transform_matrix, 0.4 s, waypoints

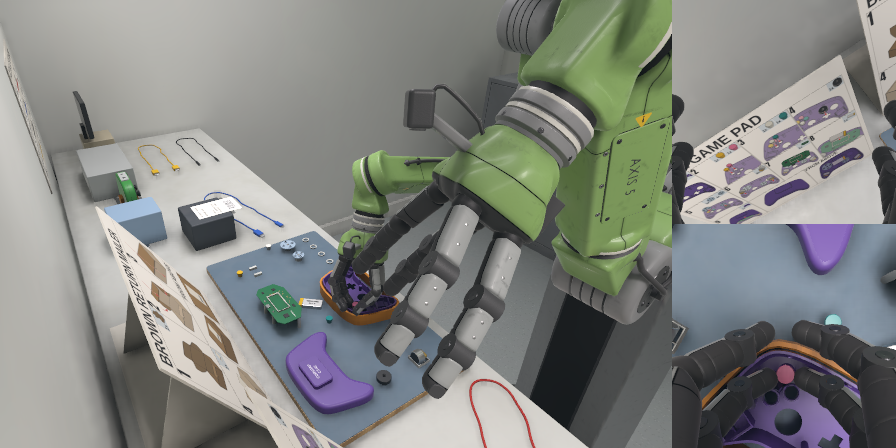R 474 -30 57, 22 30 -93, 80 -60 0, 10, tips 18 -13 147, 18 13 147, -18 14 147, -18 -13 147. L 554 361 401, 64 12 -76, -16 -94 -29, 126, tips 18 74 147, 18 -74 147, -18 -74 147, -18 74 147. Base. Camera 654 596 622, -19 -84 -51, -98 22 0
right matrix: 0.557 0.800 0.223 0.474 0.743 -0.600 0.295 -0.030 0.370 0.001 -0.929 0.057; gripper: 0.010; thumb: 0.018 -0.013 0.147; index: 0.018 0.013 0.147; middle: -0.018 0.014 0.147; ring: -0.018 -0.013 0.147
left matrix: 0.751 -0.161 0.641 0.554 -0.306 -0.944 0.122 0.361 0.585 -0.287 -0.758 0.401; gripper: 0.126; thumb: 0.018 0.074 0.147; index: 0.018 -0.074 0.147; middle: -0.018 -0.074 0.147; ring: -0.018 0.074 0.147
base: 0.000 0.000 0.000

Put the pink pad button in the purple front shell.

right matrix: 0.470 0.862 0.189 0.472 0.798 -0.506 0.327 -0.030 0.378 -0.003 -0.926 0.055; middle: -0.018 0.012 0.146; ring: -0.018 -0.012 0.147
left matrix: 0.751 -0.161 0.640 0.554 -0.306 -0.944 0.122 0.361 0.585 -0.288 -0.758 0.401
